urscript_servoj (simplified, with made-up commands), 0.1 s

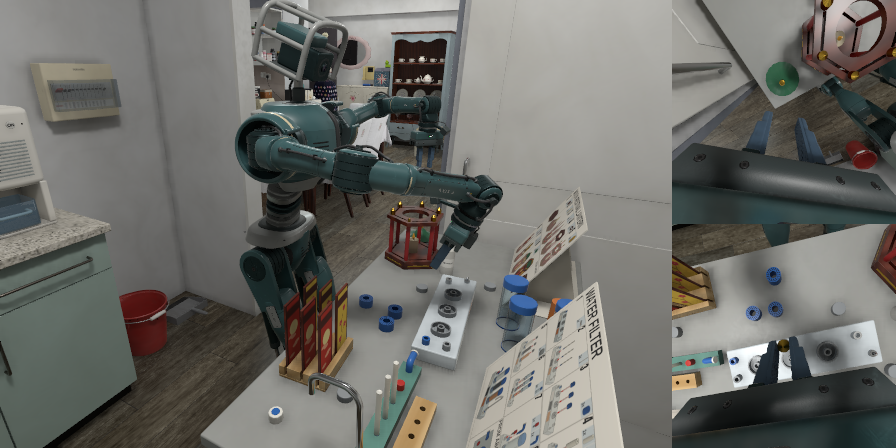R joints 91 27 -104 65 112 -97 39, 499 -190 993, -40 1 -92, 5 100 -1, 16. L joints 131 76 -120 120 -77 94 -8, 360 340 1111, 0 0 -100, -76 -65 0, 33. Torso joints 465. Base. Camera 592 -1092 1436, -35 86 -37, 93 38 1
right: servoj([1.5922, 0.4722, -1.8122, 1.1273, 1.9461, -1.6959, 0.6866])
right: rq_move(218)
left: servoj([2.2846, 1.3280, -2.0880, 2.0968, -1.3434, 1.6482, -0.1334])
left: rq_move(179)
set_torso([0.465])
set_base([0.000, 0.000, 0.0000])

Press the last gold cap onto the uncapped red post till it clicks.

right: servoj([1.5979, 0.4066, -1.7730, 1.1916, 1.9670, -1.6884, 0.8222])
right: rq_move(255)
